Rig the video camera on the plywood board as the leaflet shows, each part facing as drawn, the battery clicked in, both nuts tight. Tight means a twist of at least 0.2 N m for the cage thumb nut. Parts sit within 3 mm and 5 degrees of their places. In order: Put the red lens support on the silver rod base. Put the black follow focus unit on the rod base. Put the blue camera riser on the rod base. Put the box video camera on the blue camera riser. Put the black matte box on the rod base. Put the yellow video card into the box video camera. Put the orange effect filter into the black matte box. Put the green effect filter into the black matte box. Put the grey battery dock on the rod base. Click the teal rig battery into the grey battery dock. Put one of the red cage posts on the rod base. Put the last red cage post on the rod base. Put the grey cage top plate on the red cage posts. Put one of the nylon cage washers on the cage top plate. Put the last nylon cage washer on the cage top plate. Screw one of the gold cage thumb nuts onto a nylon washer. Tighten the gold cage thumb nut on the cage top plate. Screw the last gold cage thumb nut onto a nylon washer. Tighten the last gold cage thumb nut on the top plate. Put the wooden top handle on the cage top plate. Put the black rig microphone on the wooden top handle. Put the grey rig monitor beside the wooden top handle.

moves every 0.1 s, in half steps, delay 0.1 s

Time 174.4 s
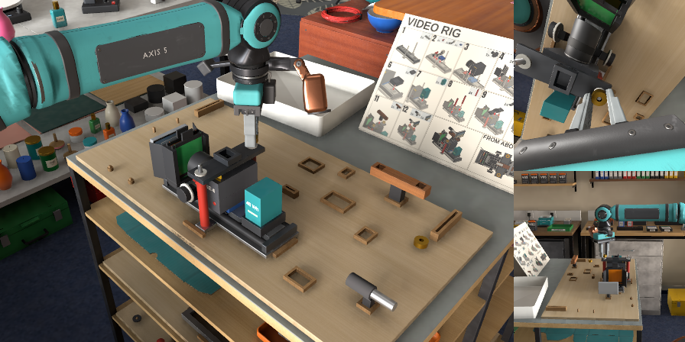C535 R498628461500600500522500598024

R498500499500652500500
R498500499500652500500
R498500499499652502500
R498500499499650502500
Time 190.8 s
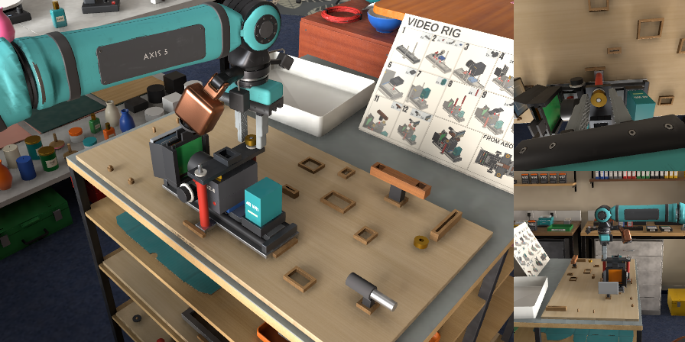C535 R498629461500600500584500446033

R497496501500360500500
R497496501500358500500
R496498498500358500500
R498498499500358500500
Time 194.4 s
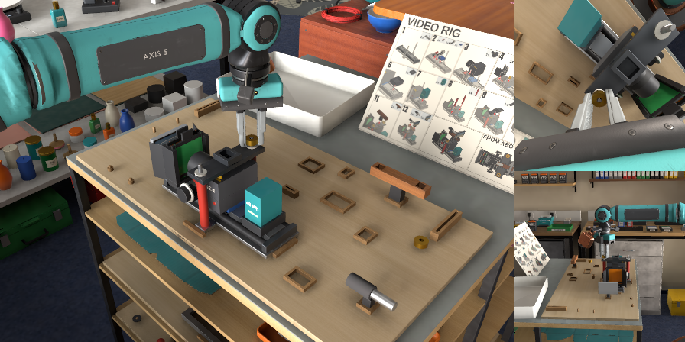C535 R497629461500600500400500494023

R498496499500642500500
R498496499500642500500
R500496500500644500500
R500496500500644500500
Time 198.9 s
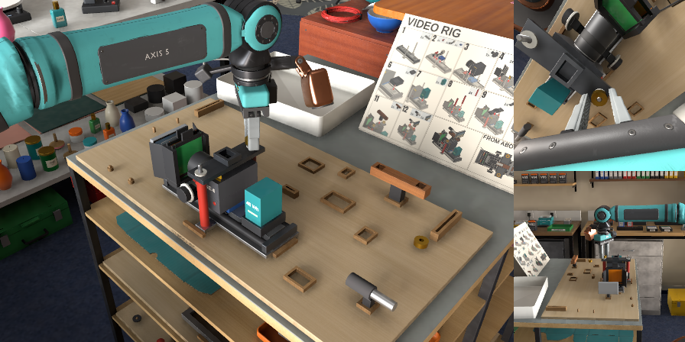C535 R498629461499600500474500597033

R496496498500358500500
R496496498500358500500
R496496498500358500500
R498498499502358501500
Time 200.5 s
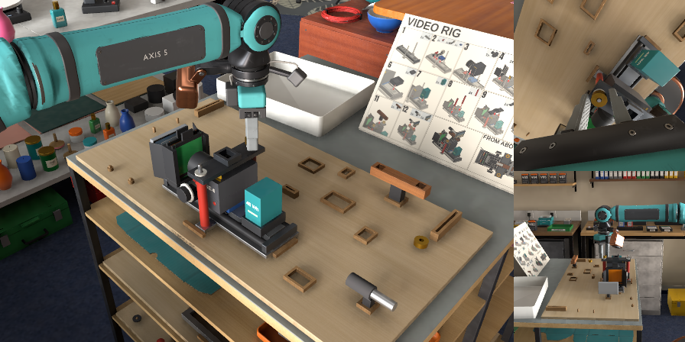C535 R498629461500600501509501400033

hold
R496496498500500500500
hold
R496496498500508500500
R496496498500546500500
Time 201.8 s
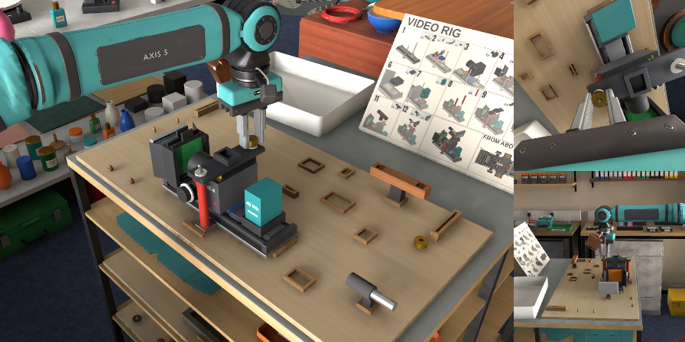C535 R498629461500600500412500452023

R497498501500648500500
R497498501500646500500
R500498500500646500500
R500498500500646500500
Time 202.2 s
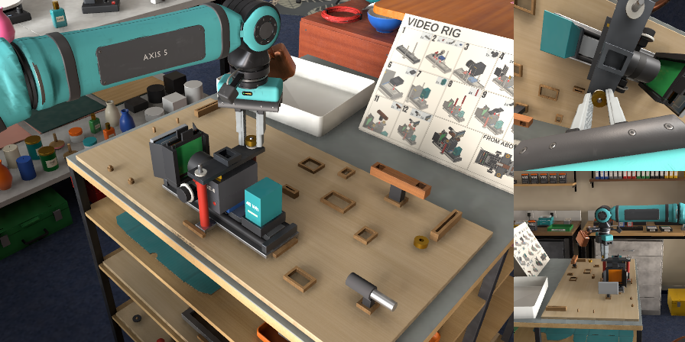C535 R497629461500600500405500531023

R500498500500648500500
R500498500500648500500
R500496500500648500500
R500496500500646500500
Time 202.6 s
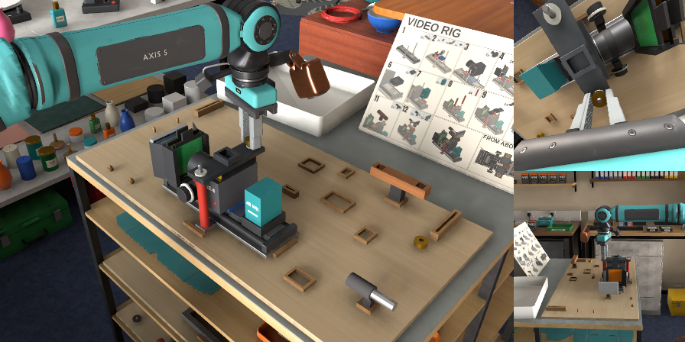C535 R497629461500600500457500591023

R500496500500646500500
R501496498500646500500
R501498498500646500500
R501498498500648500500
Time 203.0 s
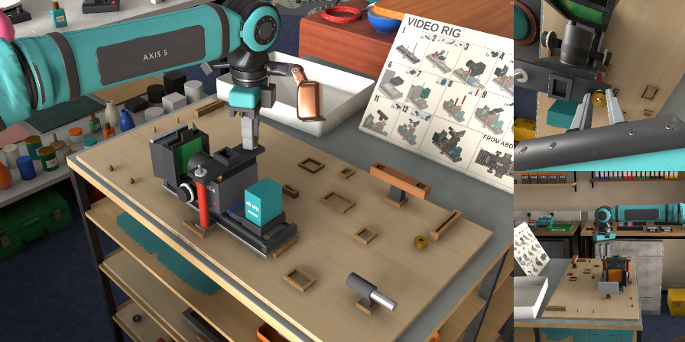C535 R497629461500600500536500593023

R501498498500640500500
R499498497500604500500
hold
hold
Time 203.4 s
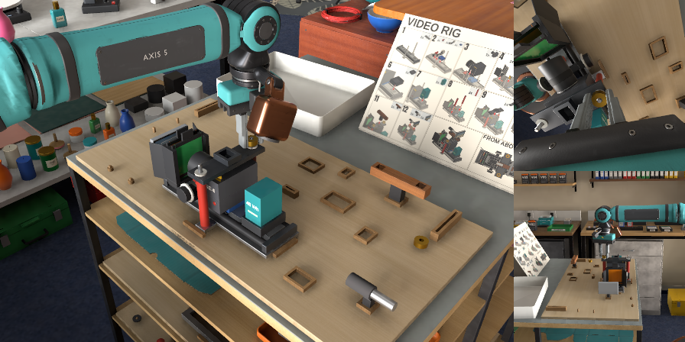C535 R497629461500600500590500543023

hold
hold
hold
R499496497500506500510
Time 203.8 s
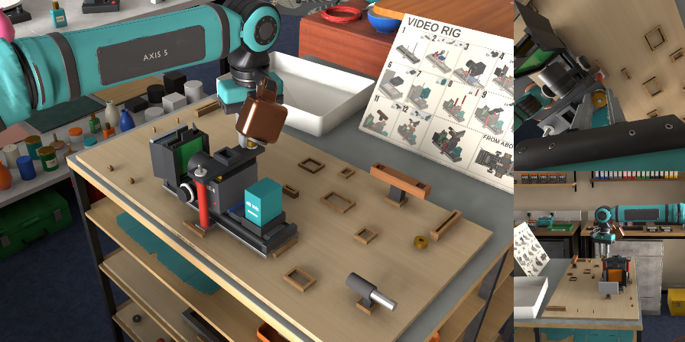C535 R497629461500600500594500535023

R499496497500504500507
hold
R498498499
hold
hold
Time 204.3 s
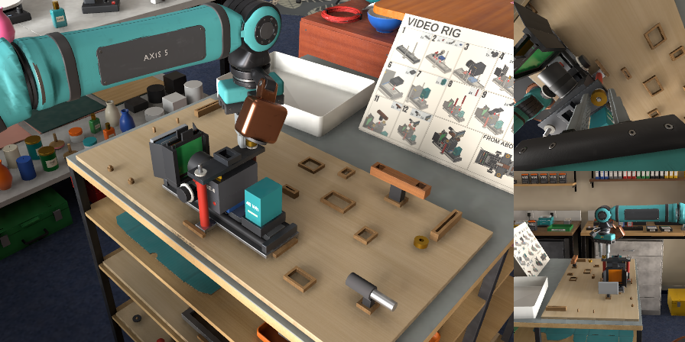C535 R498629461500600500594500534030

R498474499
R502452496500498500500
R525436486500484500500
R555440473500468500500
R594466455500446500500
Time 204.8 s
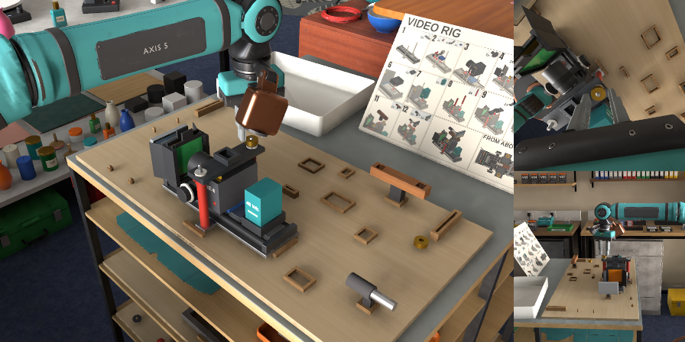C535 R498624461500600500594500535030

R622496441500432500504
R638524433500422500500
R642538431501420498503
R642546431499418497500
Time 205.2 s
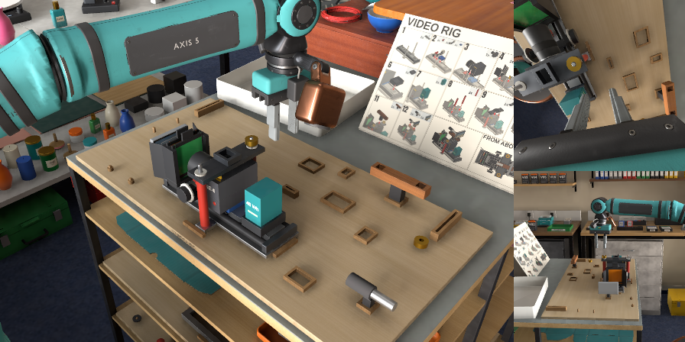C535 R515621453499600500577501564034

R640550430499418497503
R640556430499420497500
R639560431501420498500
R636566432501422498500
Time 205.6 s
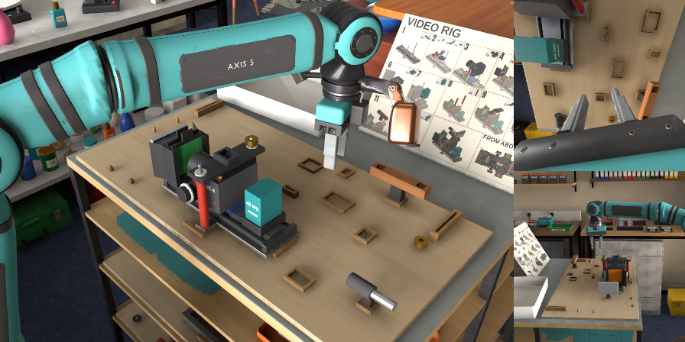C535 R541630441499600500536500593040

R632568435501424498500
R625574440499428497500
R614576443499434497500
R595578453499446497500
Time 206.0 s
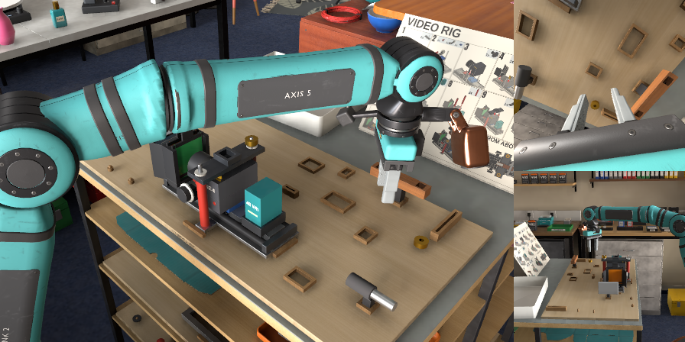C535 R562641430499600500495500600040

R574574463501458498500
R546566477501472498500
R524554485
R508534493
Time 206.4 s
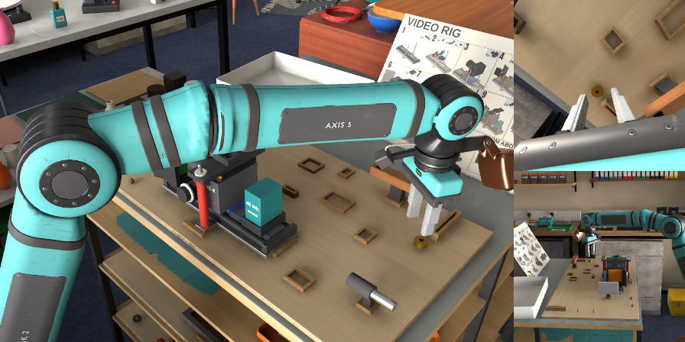C535 R573652425499600500474500596040

hold
hold
hold
hold
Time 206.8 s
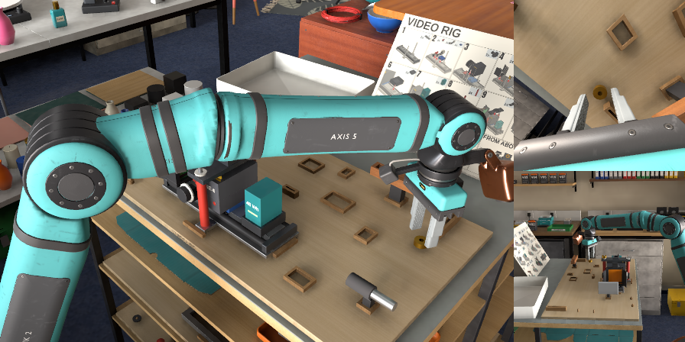C535 R574657424500600500471500596040

R497510501
R496522503498498499500
R496528503
R497524501
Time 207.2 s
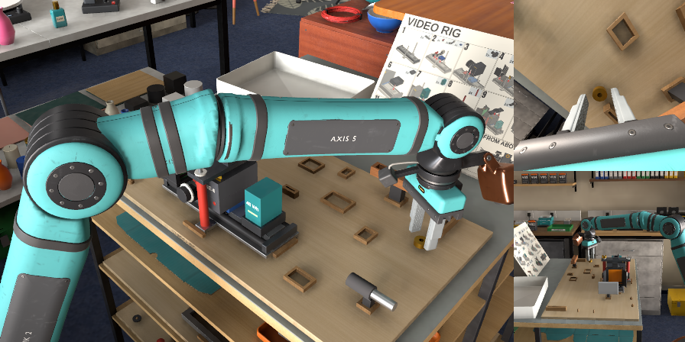C535 R574659424500600500471500596040

R498514499
hold
hold
R498498499500500500460
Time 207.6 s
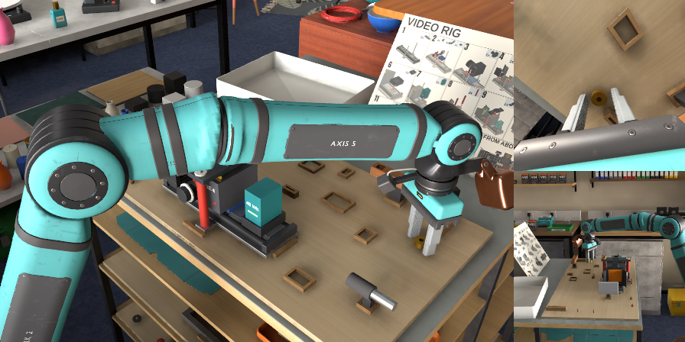C535 R575662425500600499470501595040

hold
hold
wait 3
R494476499501498498500
R488456501501492498500
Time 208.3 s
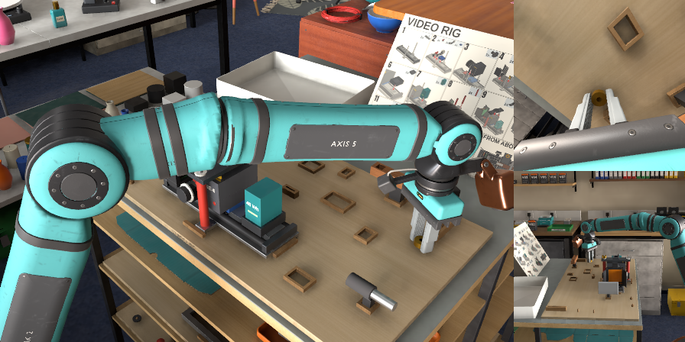C535 R575662425500600499470501595024

R464430503501470498500
R437416507500446500500
R413412510500422500500
R399416511500408500500
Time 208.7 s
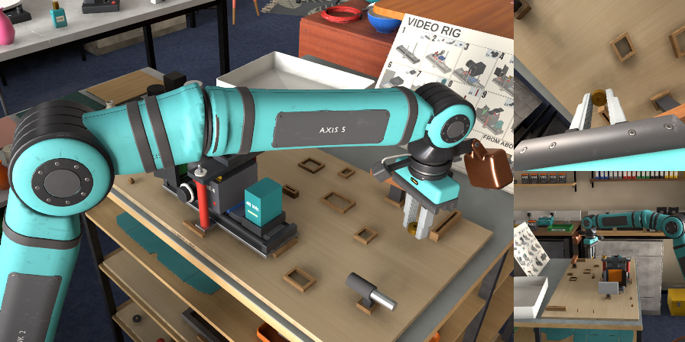C535 R569652425501600500454501589024

R391426512502402501500
R389432513501400503500
R389436513501400503500
R389440513499398502500
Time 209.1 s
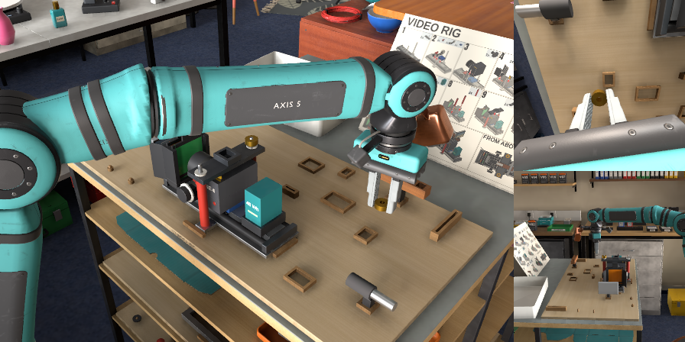C535 R552641427501600500415501552024

R389444516500398500500
R389446513500398500500
R388448515502400501500
R389450513502400501500
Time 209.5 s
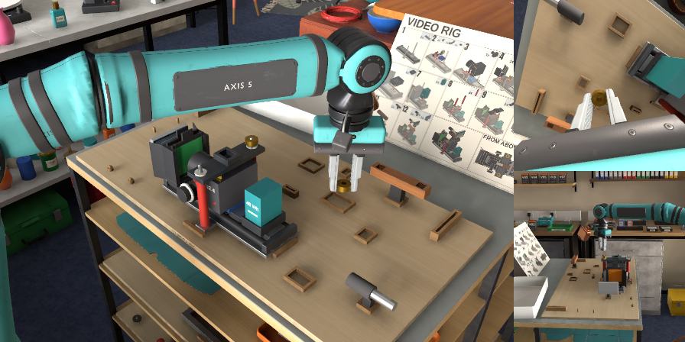C535 R535632430501600500400501498024

R389452513500400500500
R389454513500398500500
R389454513499398502500
R388456515499398502500
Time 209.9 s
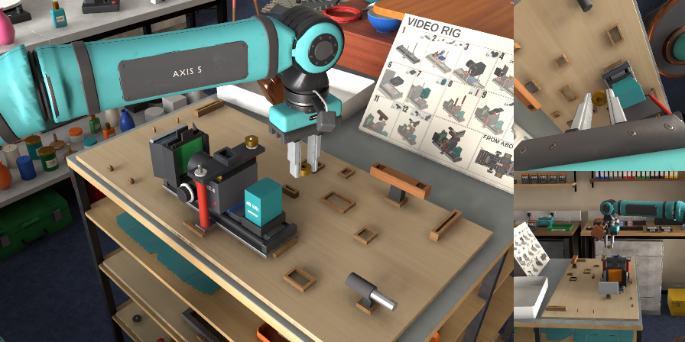C535 R518625432501600500416501445024

R388458515499398502500
R388462515500398500500
R389462513502400501500
R389466513499400502500
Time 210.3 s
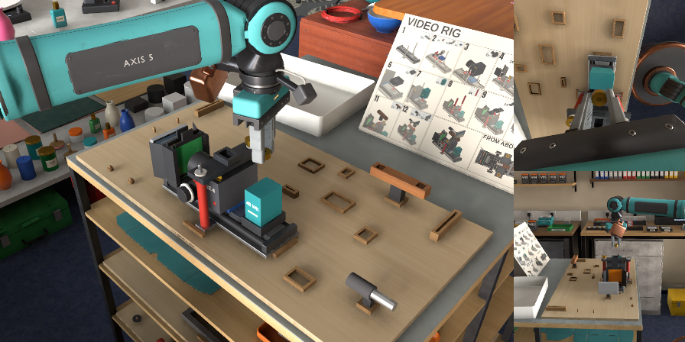C535 R498618435501600501465501406024

R389470513499400502500
R393478513499402502500
R403490512500412500500
R417504510502426501500
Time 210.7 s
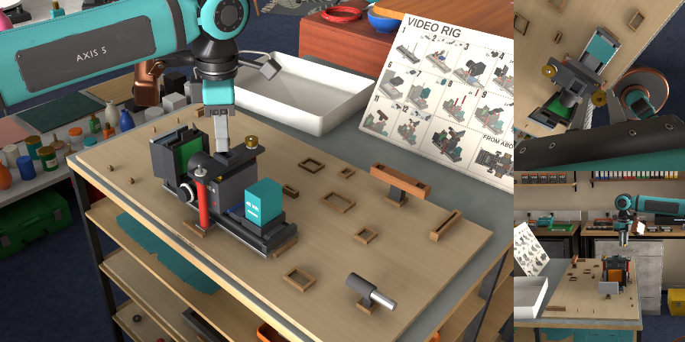C535 R483615437500600500513500401024

R444516506502450501500
R469524504
R488520501
hold
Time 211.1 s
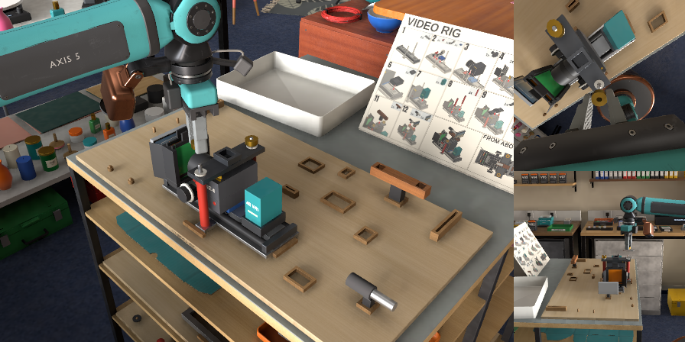C535 R475617439500600501540501408024

hold
hold
R499514497498500499500
R499530497
R498538499
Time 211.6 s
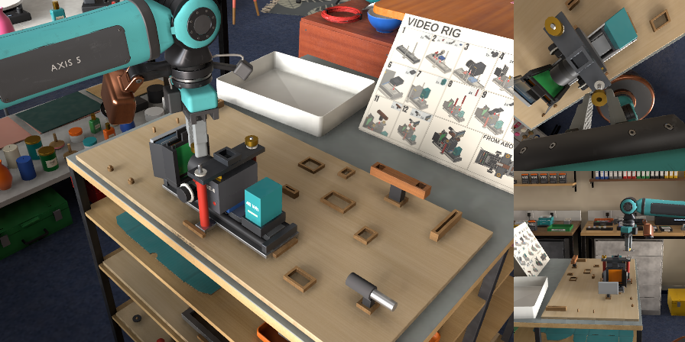C535 R475619439500600501540501408024

R498534499
R498522499
R498516499
R498514499
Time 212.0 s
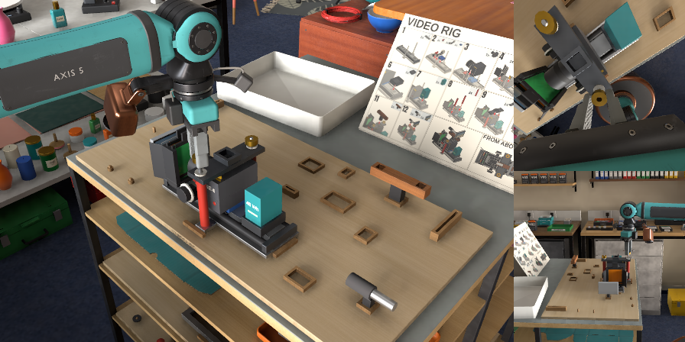C535 R475625439500600500540500408024

R498514499
R498514499
R498510499
R498506499
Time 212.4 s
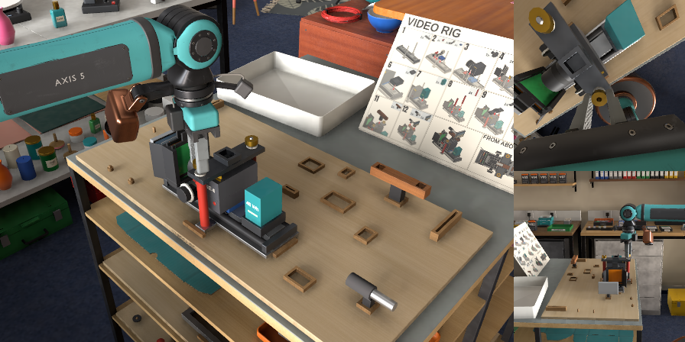C535 R475627439500600500540500408024

hold
hold
R499502497500546500500
R499502497500592500500
R499502497500632500500
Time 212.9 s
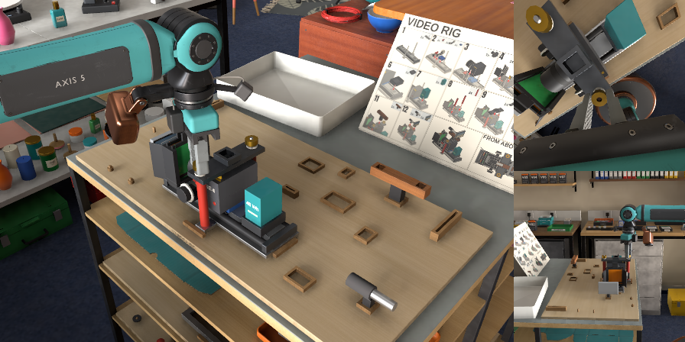C535 R475628439500600500537500407024

R499502497500646500500
R499502497500650500500
R499502497500652500500
R499502497500652500500
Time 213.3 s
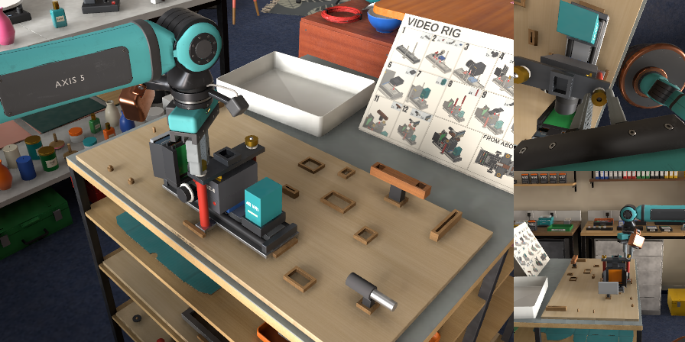C535 R475628439500600500464500407024

R499502497502652501500
R499502497502652501500
R499502497502652501500
R499502497500652500500
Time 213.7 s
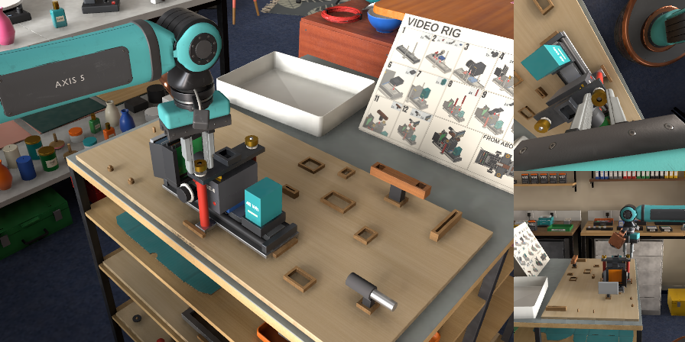C535 R475628439500600501403500474024

R499502497500650500500
R499502497500650500500
R499502497500652500500
R499502497502652501500
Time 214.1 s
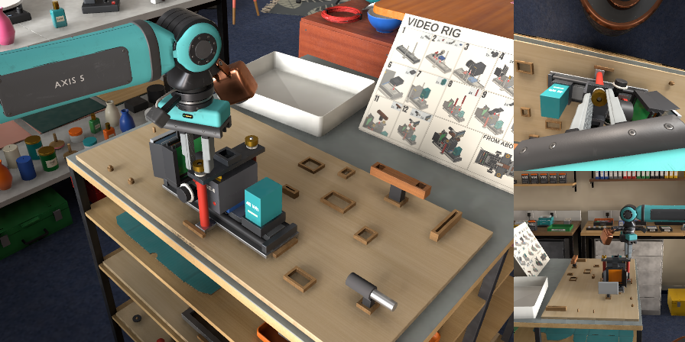C535 R475628439501600501411500545024

R499502497502652501500
R499502497502652501500
R499502497499652502500
R498502499499652502500
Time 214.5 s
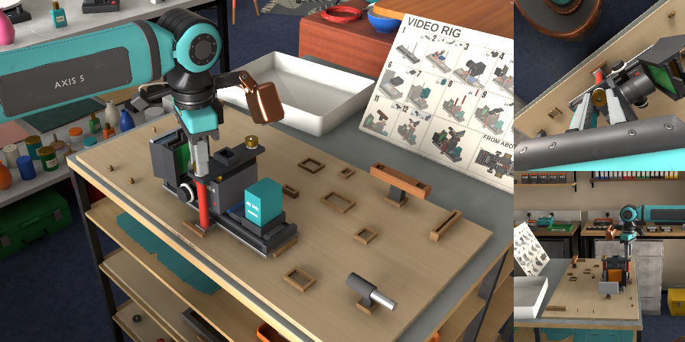C535 R475628439501600501483499599024

R498502499499652502500
R498502499500652500500
R498502499500652500500
R498502499502650501500
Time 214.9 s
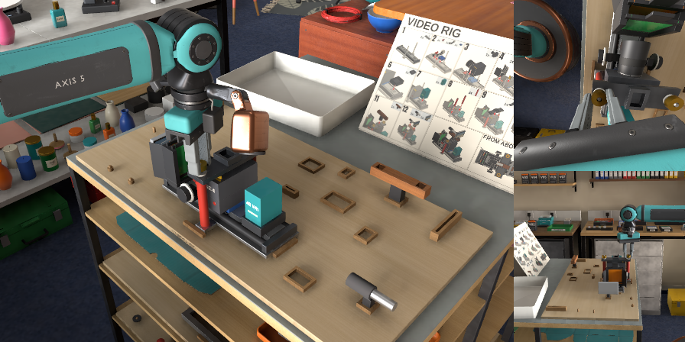C535 R475628439501600500553499585024

R498502499502650501500
R498502499502652501500
R498502499501652503500
R498502499501652503500
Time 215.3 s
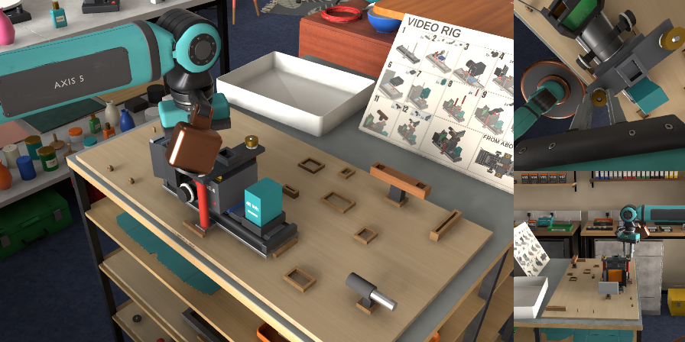C535 R475628439501600500600499507024

R498502499502644501500
R498502499502606501500
hold
hold
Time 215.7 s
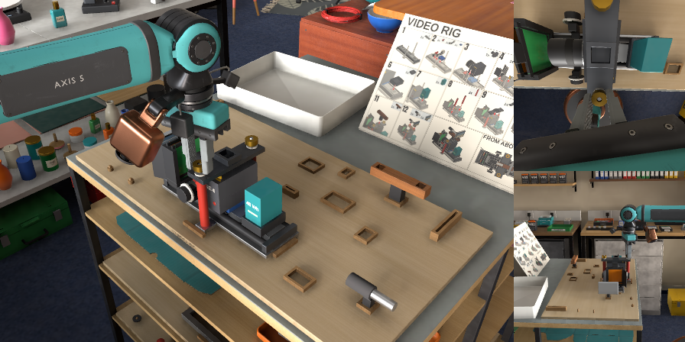C535 R475628439501600500580499439024

hold
hold
hold
R498502499502502501510
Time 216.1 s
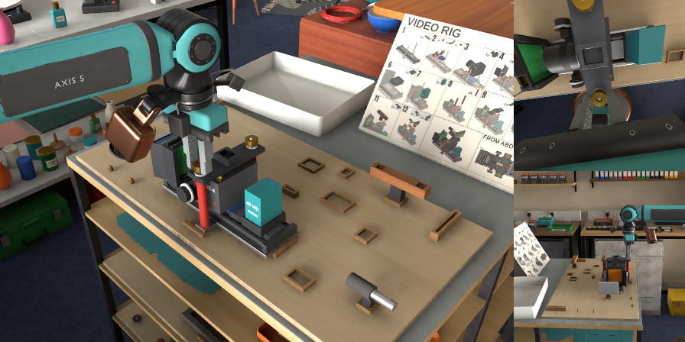C535 R475628439501600500576500436024

R498502499502502501509
hold
R499496497500500500500
R499496497500476500500
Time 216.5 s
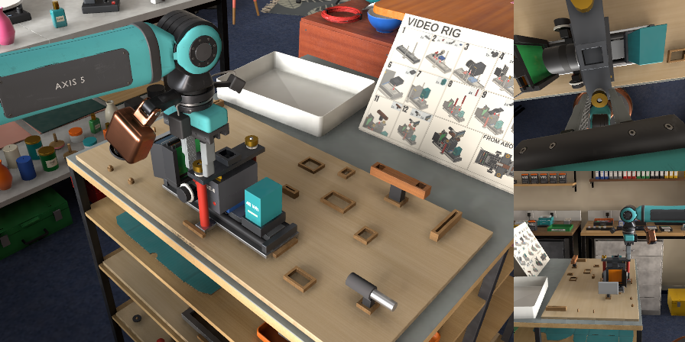C535 R475629439500600501576500435033

R499496497500432500500
R498498499500392500500
R498498499500366500500
R498498499499358497500
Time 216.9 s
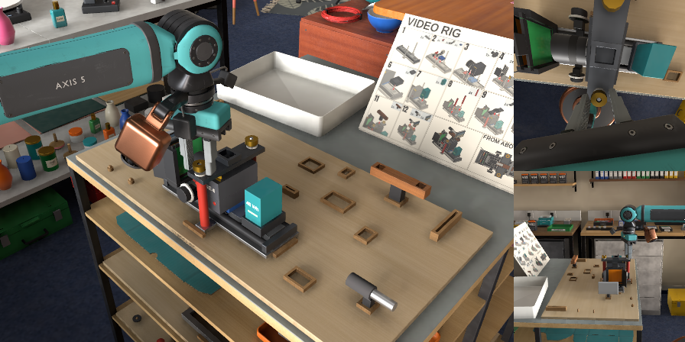C535 R475629439500600501594500466033

R498498499499356497500
R498498499499356497500
R498498499501356498500
R498498499500356500500
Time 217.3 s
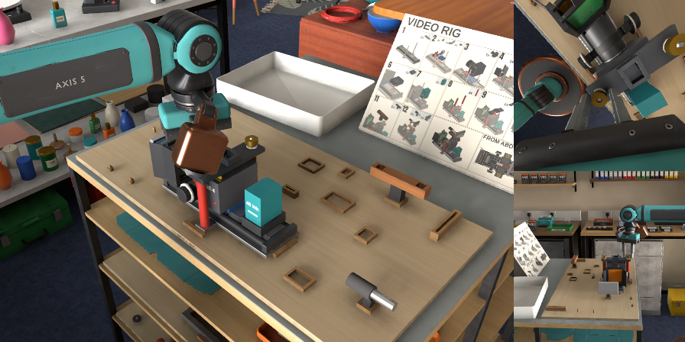C535 R475629439500600500585500553033

R498498499500356500500
R498498499499356497500
R499498497501356498500
R497498496501356498500
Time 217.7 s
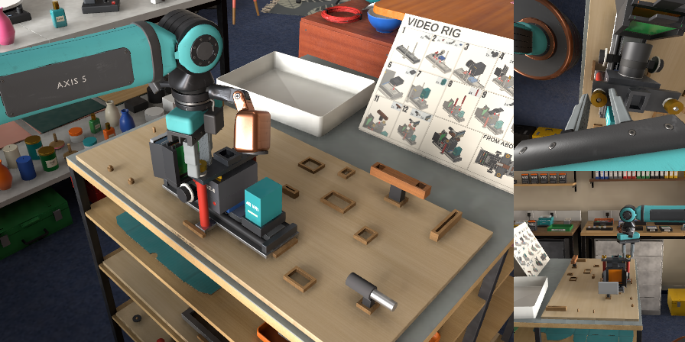C535 R475629439500600500531500595033

R497498496501356498500
R498498499501354498500
R498498499501354498500
R498498499500356500500
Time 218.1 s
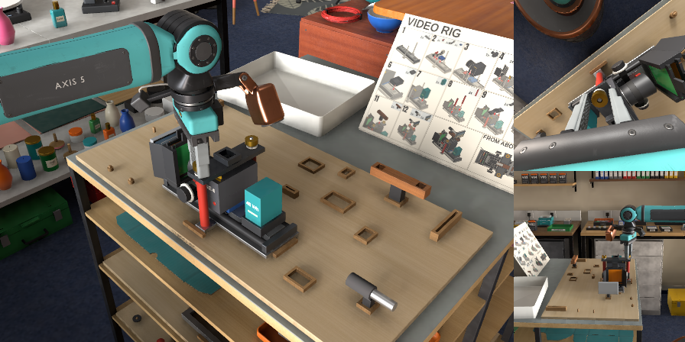C535 R475629439500600500453500588033

R498498499500356500500
R498498499500356500500
R499498497500356500500
R499498497500356500500
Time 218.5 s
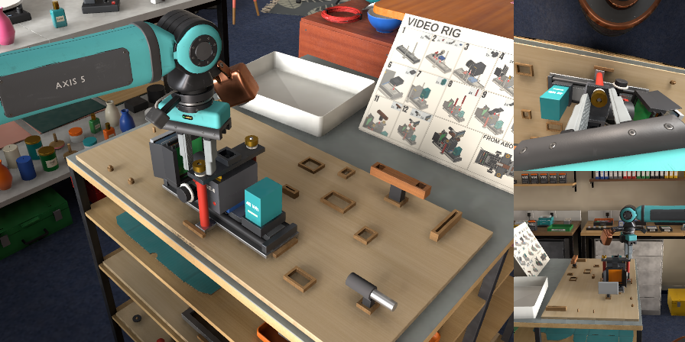C535 R475629439500600500404500528033

R499498497500356500500
R498498499500356500500
R498498499500356500500
R498498499500356500500
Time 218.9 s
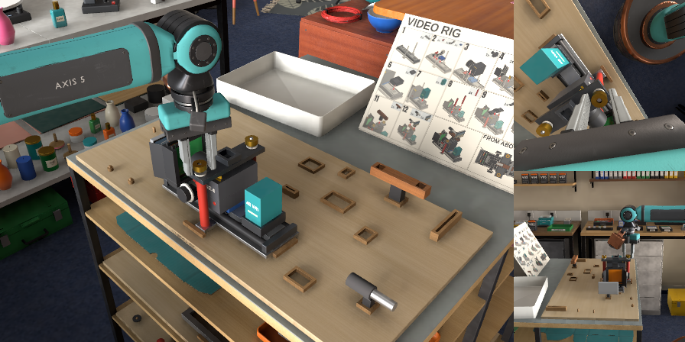C535 R475629439500600500413500451033

R498496499500356500500
R498496499500354500500
R498498499500354500500
R499498497500378500500
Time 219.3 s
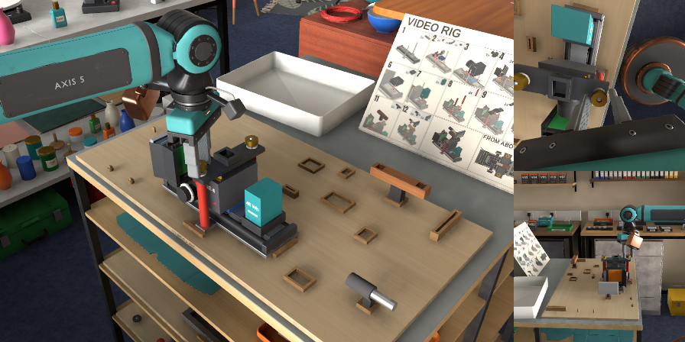C535 R475629439500600501475501403033

R499498497498422499500
hold
R498498499
R498498499500500500467
